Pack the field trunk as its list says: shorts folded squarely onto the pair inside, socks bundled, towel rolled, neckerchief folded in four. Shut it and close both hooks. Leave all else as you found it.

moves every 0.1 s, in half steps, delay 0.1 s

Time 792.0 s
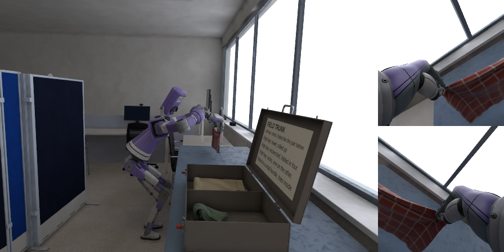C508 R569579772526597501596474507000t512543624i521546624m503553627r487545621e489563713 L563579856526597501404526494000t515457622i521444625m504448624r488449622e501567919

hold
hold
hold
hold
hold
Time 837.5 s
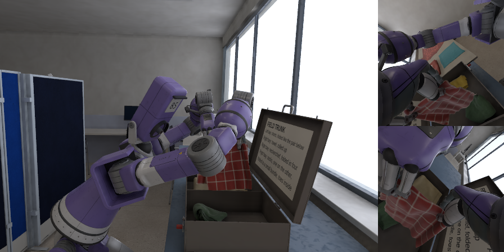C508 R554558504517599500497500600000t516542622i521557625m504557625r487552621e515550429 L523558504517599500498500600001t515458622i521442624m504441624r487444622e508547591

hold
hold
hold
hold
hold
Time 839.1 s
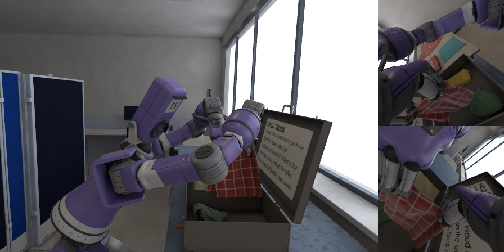C508 R565566503519598505497496600000t516542622i521557625m504557625r487552621e518556430 L533566502519598505498496600001t515458622i521442624m504441624r487444622e511550588

R530528496508500499500 L530528498508498499500
R526532498512498499500 L526530500512498499500
R524536502514496499500e503530490 L522534502514498499500e505498488
R520536503514496499500 L518536503516496499500e503496490
R516538507516498499500 L515536509516496499500
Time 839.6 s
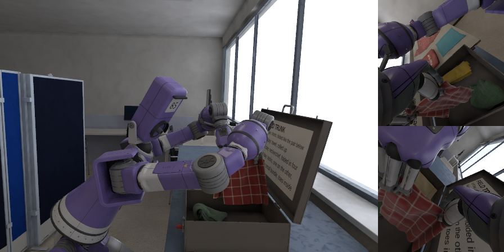C508 R572573503520597513496487599000t516542622i521557625m504557625r487552621e519563429 L541574502520597514496487599001t515458622i521442624m504441624r487444622e513552584

R513538513520496501500 L513536511518496499500t501491497
R511532517522496502500 L509532517520496499500
R506526523522496500500 L506526523522496500500
R502522528522496500500 L502520528522496500500i499507498r500501500
R500518530520496499500 L500516530520496499500
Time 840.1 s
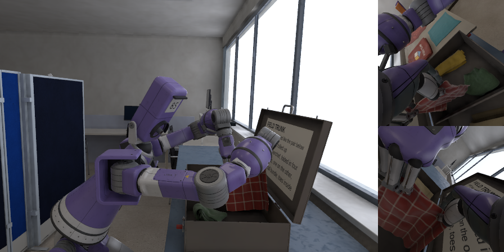C508 R576582507519593531493470595000t516542622i521557625m504557625r488552621e520574427 L544582507519593531492470595001t515457622i521442625m504441624r487444622e514552582

R500516528518496499500 L500514528518496501500
R500512526516496501500 L500512526516496501500
R501508520512496501500 L499508518512496501500m500503499
R499504514508498501500 L499504512508498501500
R500504506 L500502506r500501499
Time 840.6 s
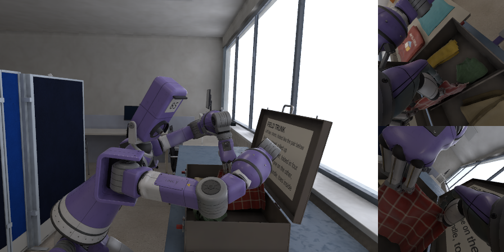C508 R576586515518587546489456589000t516542622i521557625m504557625r488552621e520582429 L544586514518587545489456589001t515458622i520442625m504441624r487444622e514551581

L500500502502500498500
hold
L500500500
hold
hold
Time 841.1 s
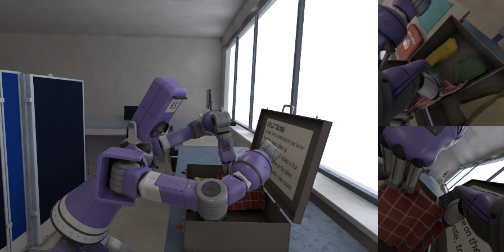C508 R575586516518587547489454588000t516542622i521557625m504557625r488552621e520583429 L544586515518586547489454588001t515458622i520442625m504441624r487445622e514550581

hold
hold
hold
R500504502 L500504504
R500508506 L500508506
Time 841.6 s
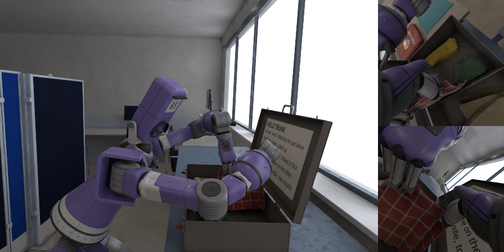C508 R575586516518587547489454588000t516542622i521557625m504557625r488552621e520583429 L544586515518586547489454588001t515458622i520442625m504441624r487445622e514550581

R501514512 L499514512500500502500
R501518516e502504504 L499520514e497504516
R501524516e502504504 L499524516
R499526514 L499526514
R499530508 L499530508
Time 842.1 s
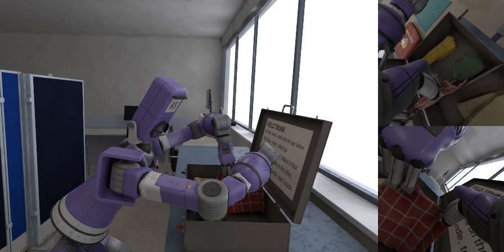C508 R576590518518587547489454588000t516542622i521557625m504557625r488552621e521584430 L544590518517586547489454588001t515458622i520442625m504441624r487445622e513552585

R500530502 L500532502t502490497
R500532496 L500532496
R501530492 L501530492i500507498
R501528486498500500500 L501528486498500500500t502490496i500508497m501504499r500502500
R501526482496500500500 L499526482
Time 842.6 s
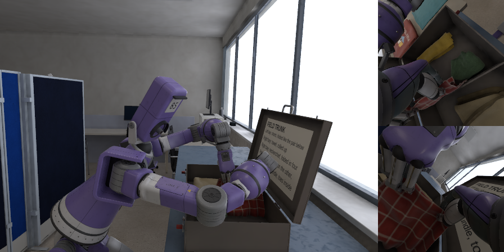C508 R575598519518587547489454588000t516542622i521557625m504557625r488552621e520588429 L544598518517586547489454588001t515457623i520442625m504441625r487445622e514556586

R500524478494500500500 L500524478496502500500
R500520478492502499500 L500520476496502500500
R500520476492502499500 L500520476
R502520476494502500500 L500520476496500500500
R502522476494500502500 L500520476
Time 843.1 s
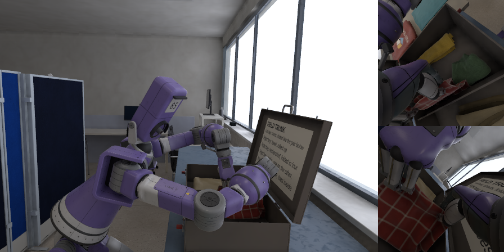C508 R575604513519589542490459591000t516542622i521557625m504557625r488552621e518590426 L544604513517588545490456589001t515458623i521442625m505442625r487446622e516560583

R502520478494500502500 L500520476496500500500
R502520476494502500500 L500520476496502500500e507506484
R500520476492502499500 L500520476496502500500e505504488
R500520476492502499500e495494486 L500520476
R500522476492502499500 L500520476498500500500
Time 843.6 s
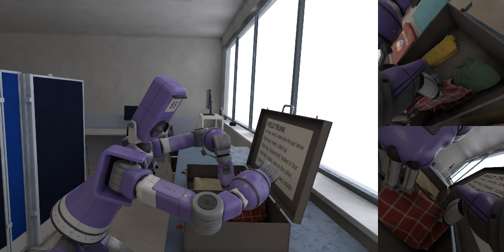C508 R576609507519591537491464593000t516542622i521557625m504557625r488552621e516591423 L544610506518589542491459591001t515458623i521442625m505442625r487446622e518562579

R502516476492502499500 L502518476496500500500
R502522478492502501500 L500522476496500500500
R502520478492502499500 L500522478496500500500
R500520478492502499500 L500520476
R501516480492500499500 L502516478498502500500
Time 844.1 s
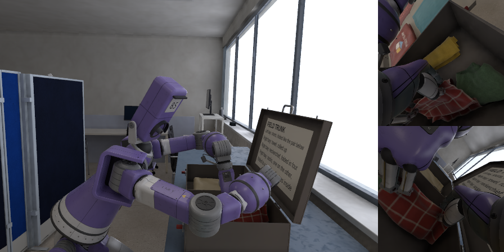C508 R576615500519594529493471596000t516542622i521557625m504557625r488552621e515591419 L544615500518590540491462592001t515458623i521442625m505442625r487446622e520565575

R501514482494500500500 L499514482498502500500
R501512486496502500500 L499512488
R501508492 L501508492498500500500
R500504496498500500500
hold
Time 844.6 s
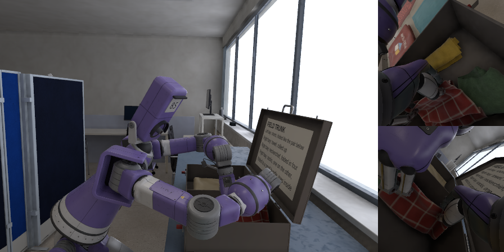C508 R576619496520595525494476597000t516542622i521557625m504557625r488552621e513591417 L544619495518591538491463592001t515458623i521442625m505442625r487446622e521567572

hold
hold
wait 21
R500502496 L498502494
R501506492498500500500 L499506490
R499510486496502500500 L499510484498500500500
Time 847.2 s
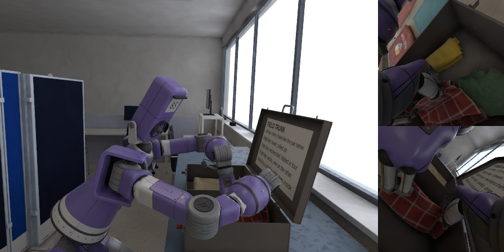C508 R576619495520595524493477597000t516542622i521557625m504557625r488552621e513591417 L544619495518591538491463593001t515458623i521442625m505442625r487446622e521567571

R499512482494502500500 L499512480
R502514478494502500500 L500514478496500498500
R502516474494502502500 L500514474
R500516474494502502500 L500514472
R500512474492500499500 L500512472496500500500
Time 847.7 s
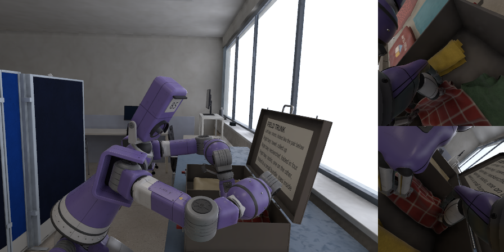C508 R576623489520596519495482598000t516542622i521557625m504557625r488552621e512591415 L544623489519591536491465593001t515457623i521442625m505442625r487446622e522569567

R500510472492500499500 L500510472494500500500
R500506470492502499500e493488485 L500508472494502500500
R500504470492502499500 L498504470494502500500
R500500470492502499500 L498500470494502500500
R500500474494502500500 L498498474494500500500e501496484
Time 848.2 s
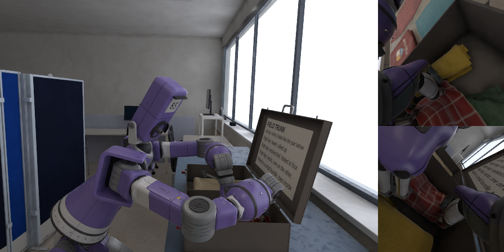C508 R576625482520597512496489599000t516542622i521557625m504557625r487552621e510590412 L544625481519593531492470595001t515457623i521442625m505442625r487446622e523572562

R500500478494502500500 L498500476494502500500
R499500484 L499500484
R501498488496500500500 L501500490498500500500
R500500494 L500498494498500500500
hold
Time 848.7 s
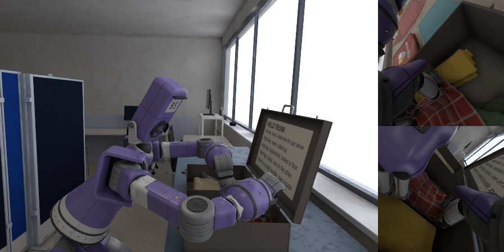C508 R576624477521597508497493600000t516542622i521557625m504557625r487552621e509588410 L544625476520594528492473596000t515457623i521442625m505442625r487446622e524572559

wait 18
Rt501508497m500498499r500501501 Lt502491497r501500500
Rt500499500i500500499m500504500r500507501 Lt501500499i500500499m499497499r500494500
Rt499485502i500511501m500513501r500512500 Lt500515501i500490500m499489500r501489500
Rt499478502i500517501m500514500r500517500 Lt500523502i500484501m500485501r500485500
Rt499479502i500516501m500513500r500511500 Lt500522502i500485501m500487501
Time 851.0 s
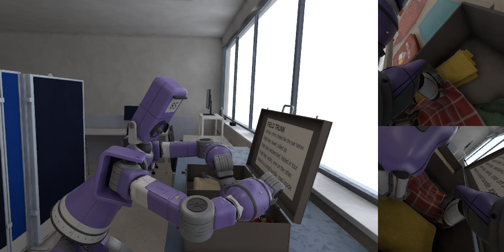C508 R576625477521598508497493600013t515535623i521562625m504565625r487561622e509588410 L544624476520594528493473596013t515464623i521437625m504435625r487438622e524572559

Rt500488501r500511500 Lt500512500r500490500
Rt500496500 Lt500504500
hold
hold
hold
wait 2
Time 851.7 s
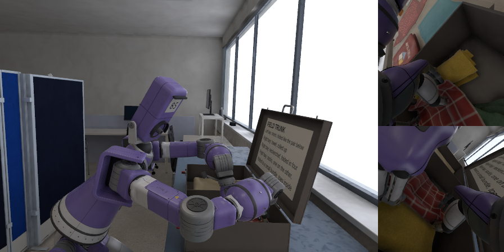C508 R576625477521598508497493600040t515520624i521575625m504574625r487575622e509588410 L544624476520594528493473596040t515481624i521426625m504425626r488426622e524572559

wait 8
R500494502 L500494500
R500486502 L500488502
R500476504 L500478504
R500472504500500502500 L500472506
R499468510 L499468510
R501468516 L499470516
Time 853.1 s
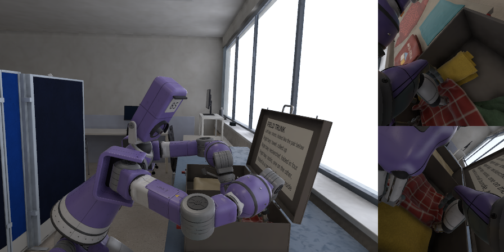C508 R575620477520598508497493600040t515520624i521575625m504574625r487575622e509587411 L544620477520594528493473596040t515481624i521426625m504425626r488426622e523570560

R500470524 L500470524500500502500
R500476530498500502500 L502476532498500502500
R500480532 L500480534498500504500
R500480534500500502500 L500480534498500504500
R500480534e513486519 L500480534
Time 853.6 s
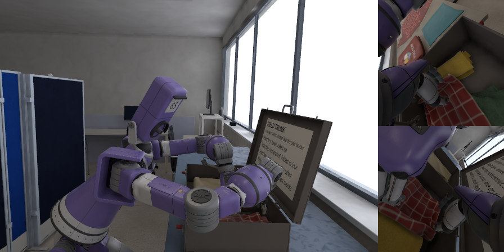C508 R576613484519598507497494600040t515520624i521575625m504574625r487575622e513583415 L544613483519595526493474596040t515481624i521426625m504425626r488426622e522568566

R500482532500500502500e513484519 L500482532498500502500
R500482530500500502500e513484519 L500484530
R498488526 L500486526
R499490518500502502500 L501490518500500502500e495492516
R499494512 L499494510e495492514
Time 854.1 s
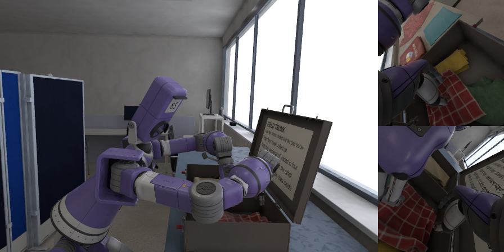C508 R575609492518598507497494600040t515520624i521575625m504574625r487575622e516580419 L544609491517595525494476597040t515481624i521426625m504425626r488426622e521567574

L500496506
hold
R500500500
hold
R500498498 Lt500496500i500503500m500503500r500504500
R499492492 L502502502t500490500i500508500m500509500r500509500
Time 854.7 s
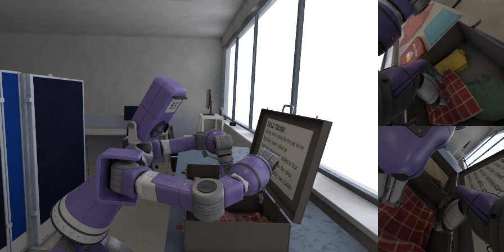C508 R575608493517598506498494600040t515520624i521575625m504574625r487575622e517579421 L543608493517595525494476597040t515481624i521426625m504425626r488426622e520565575

R497482486500504498500 L502502504t500488500i500512500m500512500r500511500
R494472475500506496500 L504504506t500495499i500502499m500502499r500505500
R492462467498508494500 L504504506500500502500t501484495i500509497m500504498r500504499
R491456461496510494500 L503504508t500498500i500503500m500503500
R489452459496510494500 L505506512502500502500t501492498i500506499m500505499r500502500
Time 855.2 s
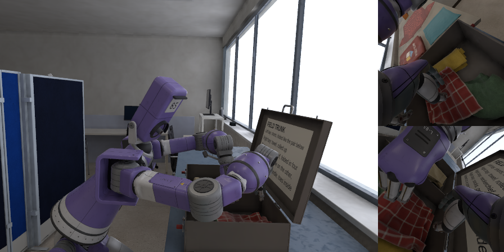C508 R574602488520598505502494600040t515520624i521575625m504574625r487575622e514577416 L544609494516596525494476597019t515468623i521435624m504434625r488436622e520566576

R489452453498510494500 L507508513t502484494i500510497m500507498
R492458449498510494500 L509510511502500502500t500503502i500500501m500501501
R492466443501512492500 L511514511502500502500t500498499i500501500m500501500
R492472439505516490500e461490455 L515520511504500504500t498512504i500494502m500498501
R493478435505516492500e455494453 L519524511504500504500t499507502i500497501m500499501
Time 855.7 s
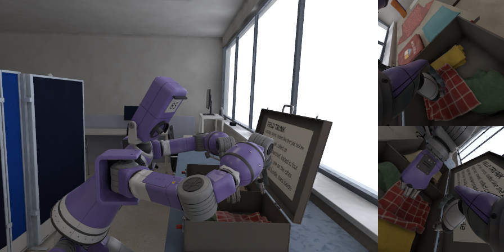C508 R572591476527596502511495599040t515520624i521575625m504574625r487575622e508573407 L546611497514595526495474597006t516461623i521441624m504439625r488437622e520568578

R493484435505516492500e459500459 L521524512504500504500
R495486433505516492500e457504461 L523526514504500502500
R495486433507514492500e455504463 L521524512504500502500
R495488433507514492500e454504465 L519524509504500504500
R497494432505514492500e454506467 L518524507504500504500
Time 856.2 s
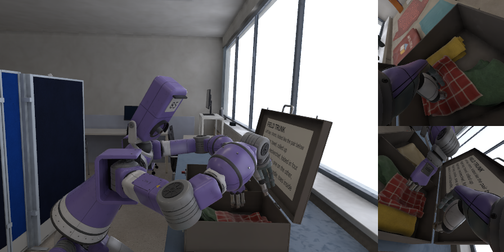C508 R570585458534594502525489596040t515520624i521575625m504574625r487575622e496573396 L551617500511595529496471596014t515468624i521438625m504438626r488437622e520571577

R499494434505514490500e456506471 L516522507
R501496432507516490500e454510473 L514524507502500502500
R501500434509514493500e454506475 L512524503502498502500
R503504432507514492500 L510526501504500502500
R503506430507514490500 L510526503
